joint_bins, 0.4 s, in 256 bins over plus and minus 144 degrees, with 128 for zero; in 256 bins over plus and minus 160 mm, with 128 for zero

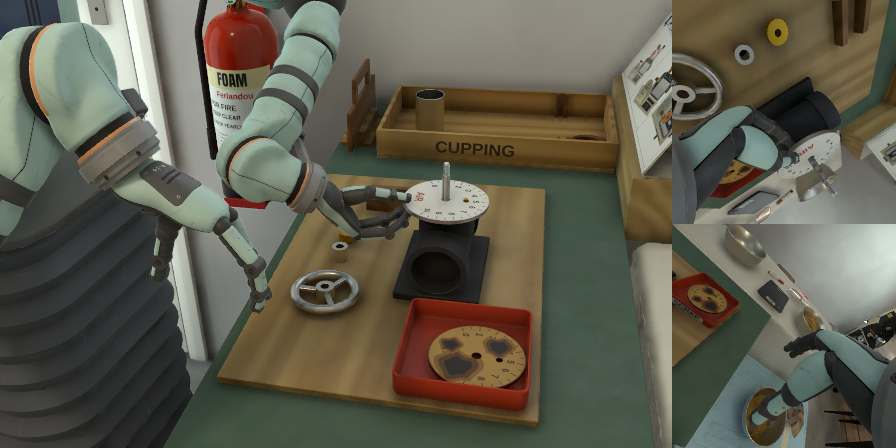R joints 31 32 -20 131 76 -139 97, 428 -178 236, 0 0 -100, 100 0 0, 81, tips 13 -10 103, 18 89 104, 3 90 105. L joints 62 39 -98 107 47 -120 -12, 477 200 116, 89 45 10, -10 -3 99, 3, tips 12 -31 105, 17 -46 105, 4 -46 104. Torso joints 312. Base. Camera 742 -618 599, -35 79 -51, 92 38 -5

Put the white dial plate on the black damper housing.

128 128 128 128 128 128 128 255 128 128 128 128 128 128 128 128 128 128 128 128 128 128 128 128 74 128 139 128 128 117 129 128 118 128 128 128 128 128
